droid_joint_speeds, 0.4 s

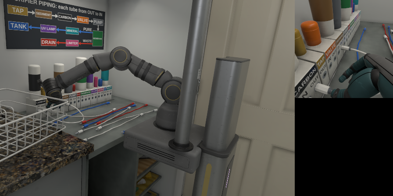R joints -18 59 24 68 103 -70 -1, 623 187 65, 67 8 -74, -3 -99 -14, 9, tips 13 24 105, 13 54 105, 5 37 64. Torso joints 580. Base. Camera -323 880 447, 49 -84 -26, -85 -52 9

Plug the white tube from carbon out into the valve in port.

[0.16, -0.23, -0.04, 0.23, 0.34, -0.48, 0.34, 0.90, 0.000, 0.000, 0.000, 0.000, 0.000, 0.000, 0.000, 0.000, 0.000, 0.000, 0.000, 0.000, 0.000]
